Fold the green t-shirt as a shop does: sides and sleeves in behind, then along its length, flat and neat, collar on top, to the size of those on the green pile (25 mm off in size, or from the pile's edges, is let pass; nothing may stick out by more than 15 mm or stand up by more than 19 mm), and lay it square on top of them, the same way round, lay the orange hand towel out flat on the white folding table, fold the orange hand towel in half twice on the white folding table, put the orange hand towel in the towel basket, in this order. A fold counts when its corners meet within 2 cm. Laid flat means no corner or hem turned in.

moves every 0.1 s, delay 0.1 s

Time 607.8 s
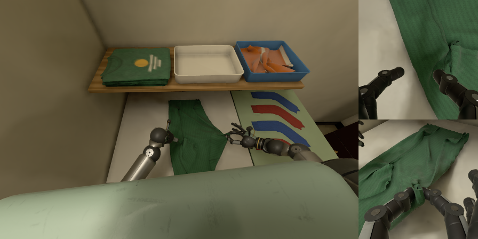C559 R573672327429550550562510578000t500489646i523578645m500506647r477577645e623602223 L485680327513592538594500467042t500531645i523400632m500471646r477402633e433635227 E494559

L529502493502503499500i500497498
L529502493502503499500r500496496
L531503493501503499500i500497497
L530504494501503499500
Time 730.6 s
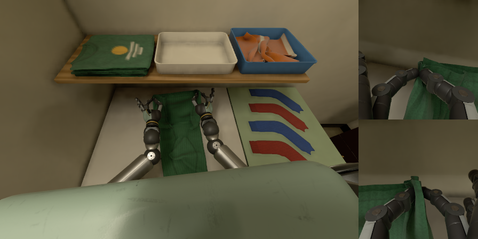C559 R528634372485504599599498515000t500490646i523578645m500508648r477577645e583632240 L462634362489506599599493512000t500511644i523416643m500494646r477414642e420633235 E494559

R503498484e506497489 L503499484 B515502499
R503499484e505497489 L504499484 B515502500
R504500486e505497489 L504499486 B514503500
R504500487e505496490 L503499487 B514503500
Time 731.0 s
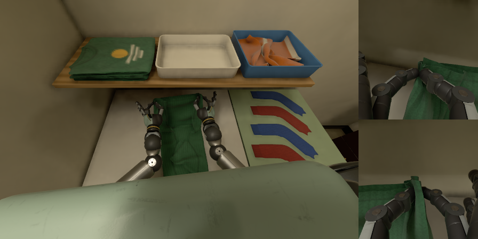C559 R530634365485504599599498515000t500490646i523578645m500508648r477577645e586630234 L464634355489506599599493512000t500511644i523416643m500494646r477414642e420633230 E494559

R503499486e505496490 L503499486 B513502500
R503499487e504497491 L503500487 B512502500
R503499488e504497492 L504499488 B511502500
R503499489e504497493 L503498489 B510501500
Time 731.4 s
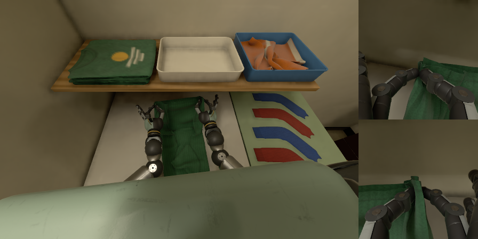C559 R531634360485504599599498515000t500490646i523578645m500508648r477577645e589629229 L465634349489506599599493512000t500511644i523416643m500494646r477414642e420633227 E494559

R502500490e504497493 L502499490 B510501500
R503499491e503498494 L502500491 B509502500
R502499492e502498495 L502499492 B508502500
R501499493e502498496 L501499493 B506501500
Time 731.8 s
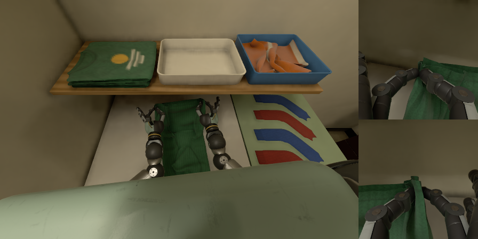C559 R532634357485504599599498515000t500490646i523578645m500508648r477577645e590627227 L466634346488506599599493512000t500511644i523416643m500494646r477414642e420633224 E494559

R501499493e502498497 L501499493 B505501500
R501499494 L501499494 B504501500
R501499496 L501499496 B503500500
L500500498 B502500500
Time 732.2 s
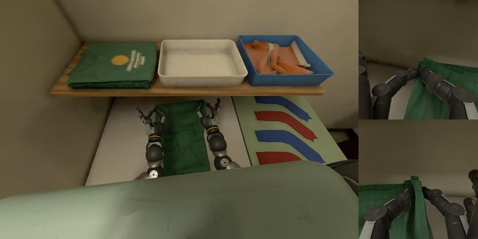C559 R533634355485504599599498515000t500490646i523578645m500508648r477577645e591627225 L467634344488506599599493512000t500511644i523416643m500494646r477414642e421633223 E494559

R500499498
hold
L500499498
R500499499
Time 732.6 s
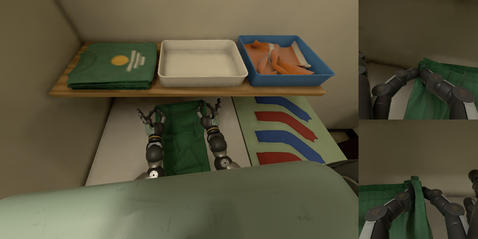C559 R533634354485504599599498515000t500490646i523578645m500508648r477577645e591626225 L467634344488506599599493512000t500511644i523416643m500494646r477414642e421633223 E494559

hold
hold
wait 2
R499504503497500500500 L500504503497501500500
R498508508493500499500 L500508509493502500500
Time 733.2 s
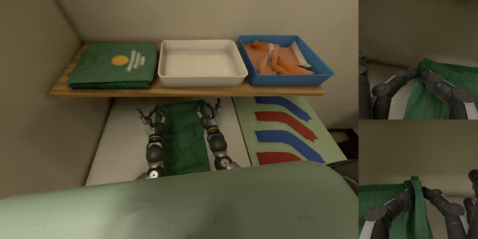C559 R533634354485504599599498515000t500490646i523578645m500508648r477577645e591626225 L467634344488506599599493512000t500511644i523416643m500494646r477414642e421633223 E494559

R497510511491500499500 L499510512491502500500
R496511512490500499500 L498511512491503500500
R495512512490500499500 L497512512491503501500
R495512513490500498500 L497512513490503501500
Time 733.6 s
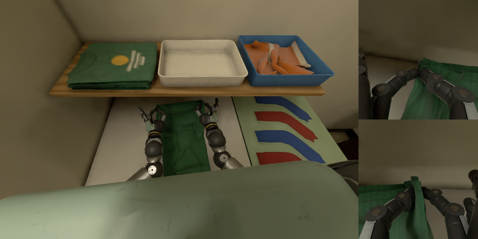C559 R532639359485516598599499516000t500490646i523578645m500508648r477577645e589628229 L467639349492517598599494509000t500511644i523416643m500494646r477414642e420633226 E494559

R495513513489500498500 L497512515489503500500
R494513514488500499500 L497513516489503500500
R492514516488500499500 L496515516489503500500
R492514516488500498500 L496515516488503500500e491497519
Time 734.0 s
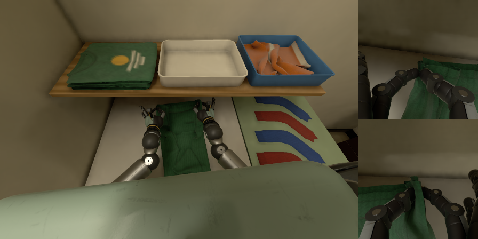C559 R530645365486532594599500515000t500490646i523578645m500508648r477577645e586631236 L466645355496532595600496506000t500511644i523416643m500494646r477414642e418633232 E494559

R490515516488499498500 L496515517488504501500
R488515516488498498500 L497515518488503501500
R486515517489498497500 L498516518489502501500
R484515516490497497500e487501528 L500515518490502502500
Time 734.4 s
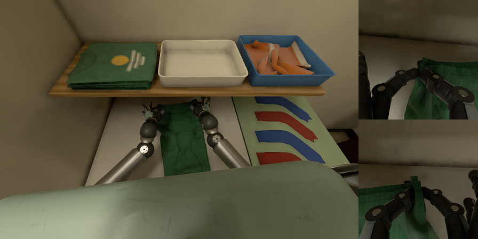C559 R525653372486548586599499517000t500490646i523578645m500508648r477577645e580633246 L465653363500548588600497502000t500511644i523416643m500494646r477414642e416632240 E494559

R482515515491496497500 L499515518490503502500
R482514515491496497500 L498514518490502502500
R482513514491496498500 L498514516491502502500
R482512514492496498500 L498512516492502501500e510499518
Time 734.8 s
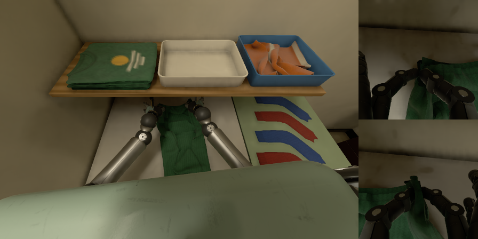C559 R518660379485561578598497521000t500490646i523578645m500508648r477577645e573633258 L464660371500561579600500499000t500511644i523416643m500494646r477414642e420632248 E494559

R482511513492497497500 L497512515492502501500
R483511512493497497500 L497511514492502502500
R483511512493497498500 L497511513493502502500
R485510510493497498500 L497509512494501501500
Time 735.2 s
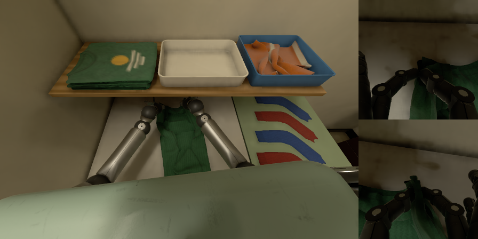C559 R511666385484570570596496526000t500490646i523578645m500508648r477577645e565632267 L463666378501570571600502496000t500511644i523416643m500494646r477414642e424631255 E494559

R491505506 L498505507496501501500
L499501502
R500498499 L501498499500500500500
R500498498
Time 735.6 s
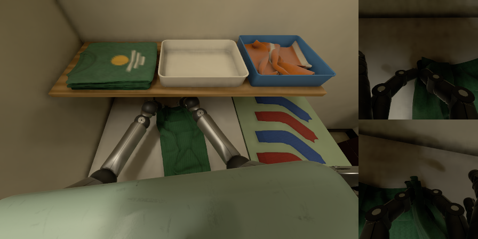C559 R506669388483574565596496529000t500490646i523578645m500508648r477577645e560631271 L462669381501574567600504494000t500511644i523416643m500494646r477414642e428630258 E494559

L500499499
hold
hold
hold
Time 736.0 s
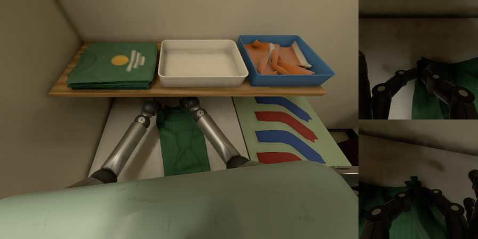C559 R506669388483574565596496529000t500490646i523578645m500508648r477577645e560631272 L462669382501574567600504495000t500511644i523416643m500494646r477414642e428630259 E494559

hold
hold
hold
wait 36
R509499500500501500500 L502499499500499500500
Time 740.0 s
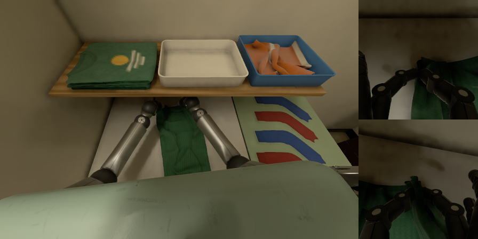C559 R506669388483574565596496529000t500490646i523578645m500508648r477577645e560631272 L462669382501574567600504495000t500511644i523416643m500494646r477414642e428630259 E494559

R517499501499502500500 L503499499
R521500502499502500500e506499500 L503499500499499500500
R521500503499502500500e506499501 L502499500499498500500
R522500504499503500500 L501499501499498500500
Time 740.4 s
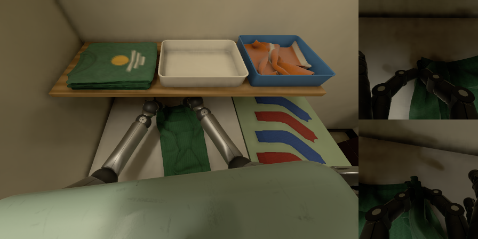C559 R515669390485575564596496526000t500490646i523578645m500508648r477577645e562631271 L463669382500575566600503497000t500511644i523416643m500494646r477414642e428630260 E494559

R521500505499503500500 L499500502499498500500
R520500507499503500500 L497500503499498500500
R519500508499503500500 L496501504499498500500
R516500508499503500500 L494500505498498500500
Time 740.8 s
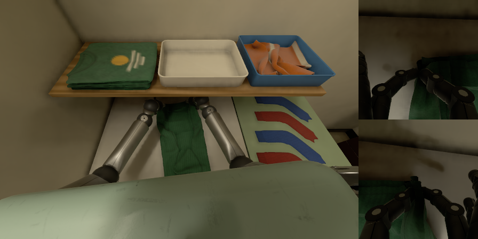C559 R524670393488576564598497522000t500490646i523578645m500508648r477577645e563631272 L462670383498576565600503500000t500511644i523416643m500494646r477414642e429629262 E494559

R512501509498503499500 L493501506497498501500
R506503510495503498500 L495504508495499501500
R501506512493503497500 L497508511493499501500
R499510513493502497500 L498510514493499501500
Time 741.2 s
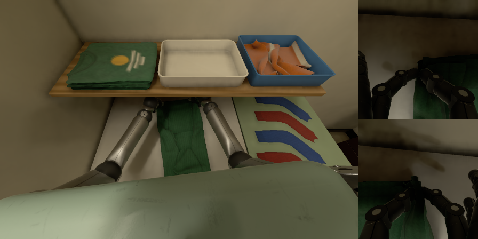C559 R527672398493580559598496517000t500490646i523578645m500508648r477577645e561629278 L460672387496581559600504502000t500511644i523416643m500494646r477414642e433627268 E494559

R499513514493502497500 L498512514493500502500
R498513513494502497500 L497513513493500502500
R497511512495501498500 L497512512494500501500
R498507507497501499500 L498507507
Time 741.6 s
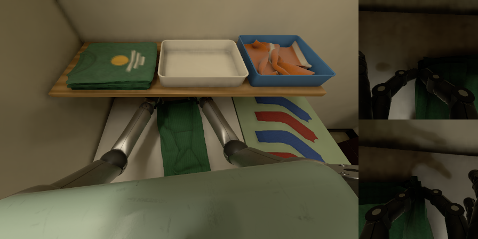C559 R526678403498586551599493516000t500490646i523578645m500508648r477577645e556624288 L459678393494586551600507501000t500511644i523416643m500494646r477414642e438622277 E494559

R499501502
hold
hold
hold
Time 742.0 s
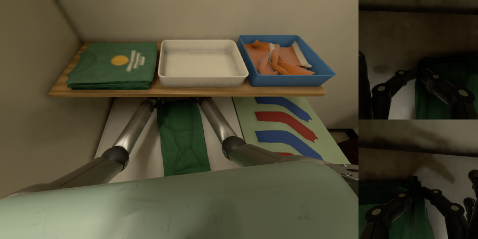C559 R526679404498586551599493515000t500490646i523578645m500508648r477577645e556623289 L459679394494586550600507501000t500511644i523416643m500494646r477414642e438622277 E494559

hold
hold
R499499500
hold
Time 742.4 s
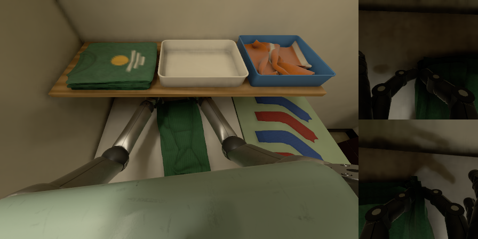C559 R526679404498586551599493515000t500490646i523578645m500508648r477577645e556623289 L459679394494586550600507501000t500511644i523416643m500494646r477414642e438622277 E494559

R500499499
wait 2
R499499499500499500500
R495498497499498500500 L499501499500500501500
R491496496499497500500 L499502499499501501500
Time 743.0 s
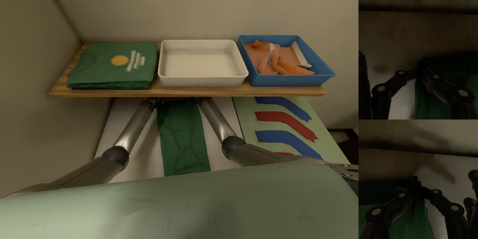C559 R526679404498586551599493515000t500490646i523578645m500508648r477577645e556623289 L459679394494586550600507501000t500511644i523416643m500494646r477414642e438622277 E494559

R489494497500497500500 L499502499
R489493497501498500500 L500502499500501501500
R489491497501498500500 L500503498500502501500
R489490497501498500500 L499502498500502501500
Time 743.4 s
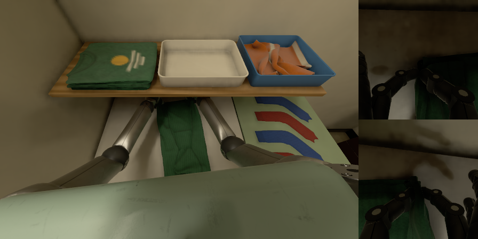C559 R521677403496586550598493519000t500490646i523578645m500508648r477577645e554623289 L459680394493587549600508500000t500511644i523416643m500494646r477414642e438621278 E494559

R488488497501498500500 L499502498499502501500
R488487497501498500500e499498503 L500502499
R487488498501498500500e499497504 L500502499500502501500
R487489498501498500500 L500501499500502501500
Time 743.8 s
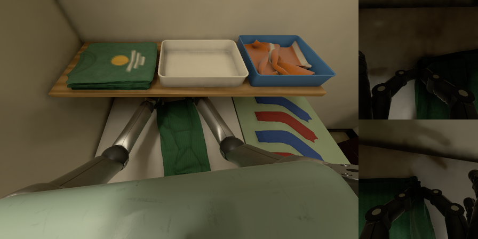C559 R515672402494585552597493523000t500490646i523578645m500508648r477577645e554623289 L459682394493587549600509497000t500511644i523416643m500494646r477414642e438621278 E494559

R486494497501498500500 L499500498499502501500
R484497497500498500500 L499500499500502501500
R484501497499497500500 L499500499500502501500
R483504496499497499500 L499500499500502500500
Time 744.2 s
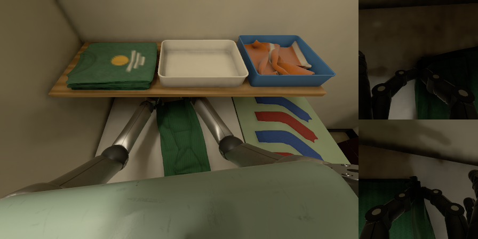C559 R510670402493585552597493525000t500490646i523578645m500508648r477577645e552622289 L459682394493587549599511494000t500511644i523416643m500494646r477414642e437621278 E494559

R484507496499497499500 L499499499500502500500
R484507497499497499500 L500499498500503500500
R486507497499497499500
R486507497499497499500 L500499499500502501500
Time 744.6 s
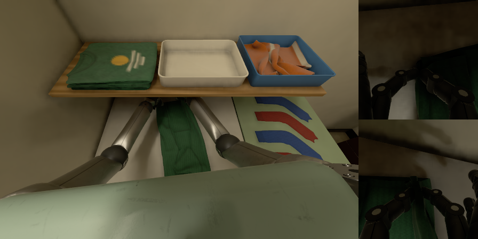C559 R502673401492586550595492530000t500490646i523578645m500508648r477577645e548621291 L458682393495587549599511490000t500511644i523416643m500494646r477414642e437621278 E494559

R488508497499498499500 L500499499500502501500
R490508497499498499500 L499499499500502500500
R490508498499498499500 L500500499500502500500
R490508498499498499500 L500499499
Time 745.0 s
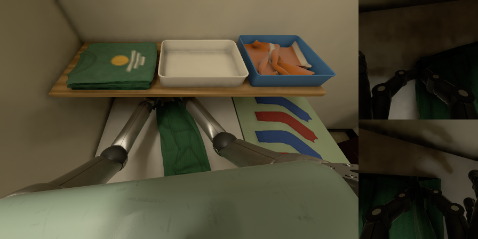C559 R497677400492587548594490533000t500490646i523578645m500508648r477577645e545619293 L458682393496587549598512487000t500511644i523416643m500494646r477414642e437621278 E494559

R492508498499498499500 L500499499501502500500
R494508498
R496504498 L500499499500501501500
hold
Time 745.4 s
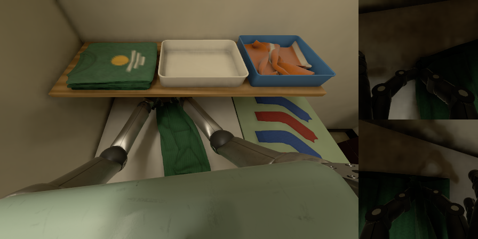C559 R494681399492588547593490535000t500490646i523578645m500508648r477577645e543618294 L458683393497587549598512485000t500511644i523416643m500494646r477414642e436622278 E494559

R500499499
hold
hold
hold
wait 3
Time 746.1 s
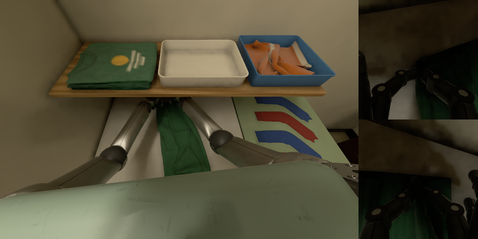C559 R493681399492588547593490535000t500490646i523578645m500508648r477577645e543618294 L458682393496587549598513485000t500511644i523416643m500494646r477414642e436622278 E494559

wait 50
R504494500
R508490500501501501500
R510488501
R511488501501502501500
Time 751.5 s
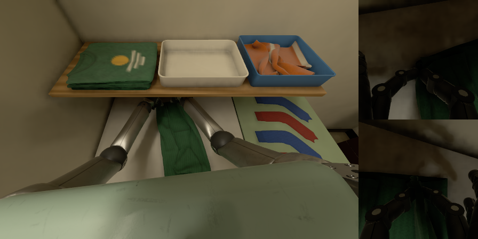C559 R495679399492588548593490535000t500490646i523578645m500508648r477577645e544619293 L458682393496587549598513485000t500511644i523416643m500494646r477414642e436622278 E494559

R512489501501502501500
R513491500501502501500
R514491501501502501500e509502500
R515491501501502501500
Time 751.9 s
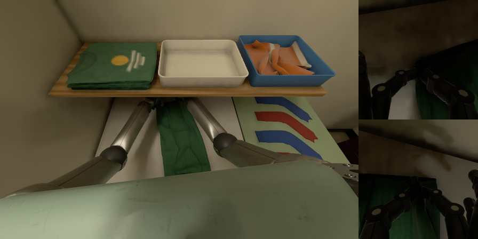C559 R501675400492587549594491532000t500490646i523578645m500508648r477577645e547620291 L458682393496587549598513485000t500511644i523416643m500494646r477414642e436621278 E494559

R517492502501503501500
R517492502501503501500
R519493502500503501500
R520494502500503501500
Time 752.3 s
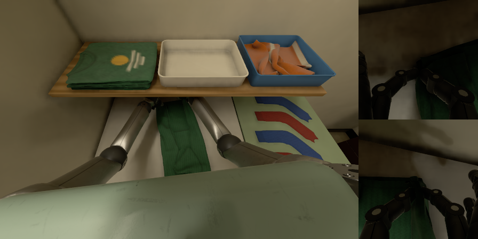C559 R508671402492586551596492528000t500490646i523578645m500508648r477577645e551622290 L458682393496587549598513485000t500511644i523416643m500494646r477414642e436622278 E494559

R520496502
R519498502500502500500
R519502502500503499500
R520505502499503499500
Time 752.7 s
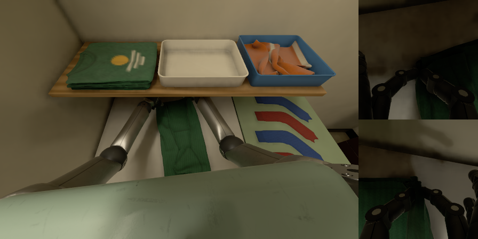C559 R516670403494586551597493524000t500490646i523578645m500508648r477577645e553623289 L458682393496587549598513485000t500511644i523416643m500494646r477414642e436622278 E494559

R520508502499502499500
R518509502499502499500
R514510502
R510510501499502499500
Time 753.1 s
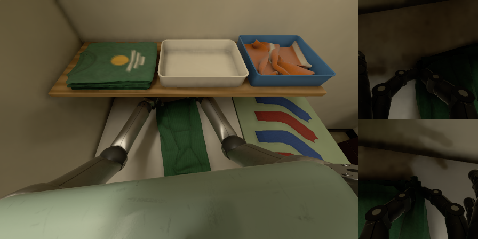C559 R524674404497587550597492521000t500490646i523578645m500508648r477577645e555622289 L458682393496587549598513485000t500511644i523416643m500494646r477414642e436622278 E494559

R505510500499502499500
R501510499499503499500
R497510498499503498500
R494510498499503498500
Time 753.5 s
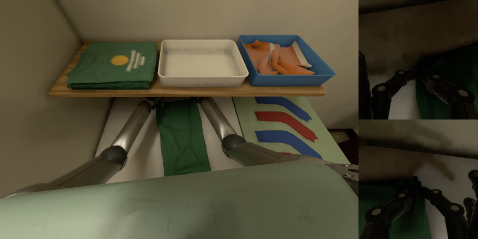C559 R526680404500588548598490517000t500490646i523578645m500508648r477577645e555621291 L458682393496587549598513485000t500511644i523416643m500494646r477414642e436622278 E494559

R495505499
R498501499
hold
hold
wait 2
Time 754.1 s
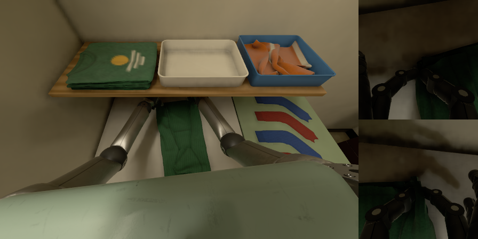C559 R525682404502588547598489516000t500490646i523578645m500508648r477577645e554621292 L458682393496587549598513485000t500511644i523416643m500494646r477414642e436622278 E494559

R500499498
hold
hold
R500498499
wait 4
R499499499500500501500t500525484i500505498m500460471r500506497
